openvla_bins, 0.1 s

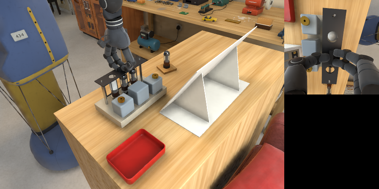R -83 -105 822, 7 77 64, -73 -40 55, 6, tips 0 -16 158, 15 13 160, -15 12 160. Camera 593, -7 -77 -63

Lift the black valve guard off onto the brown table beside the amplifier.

128 123 124 128 128 128 0 128 128 128 128 128 128 128 128 128
